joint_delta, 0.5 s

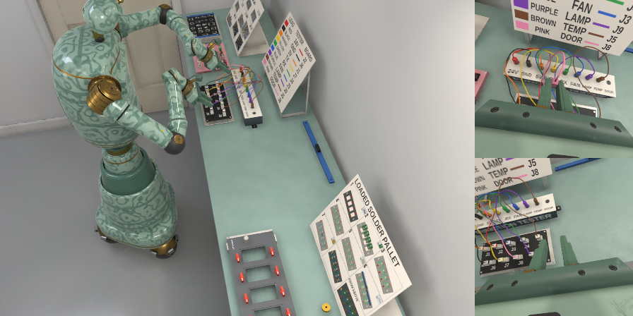R joints 52 21 -65 127 65 -139 123, 459 -67 164, 68 0 -73, 0 -100 1, 26. L joints 86 38 -93 110 61 -89 107, 577 152 164, 69 2 -72, 1 -100 -2, 11. Torso joints 342. Base. Camera 373 -1626 1448, 8 68 -73, 98 -17 -5

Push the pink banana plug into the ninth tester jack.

R482748582555464761298500 L504261504264520495504489 B500500500
